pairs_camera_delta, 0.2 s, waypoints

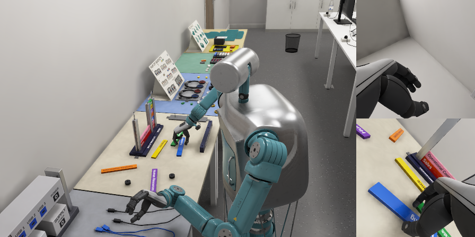R 17 140 1820, 5 88 47, -99 -2 14, 22, tips 15 21 124, 15 72 125, 6 44 74. L -157 327 1081, -58 55 -59, 18 80 57, 32, tips 14 -23 125, 21 -70 125, 4 -70 125. Base. Camera 1005, -6 -88 -47

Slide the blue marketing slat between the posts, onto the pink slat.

R: position x=+0 y=+12 z=+6 grip=-1 thumb thumb_x=+0 thumb_y=+0 thumb_z=+0 index index_x=+0 index_y=+0 index_z=+0 middle middle_x=+0 middle_y=+0 middle_z=+0 | L: position x=+0 y=+0 z=+0 grip=+1 thumb thumb_x=+0 thumb_y=+0 thumb_z=+0 index index_x=+0 index_y=+0 index_z=+0 middle middle_x=+0 middle_y=+0 middle_z=+0 | base forward=+0 left=+0 turn_left=+0.0
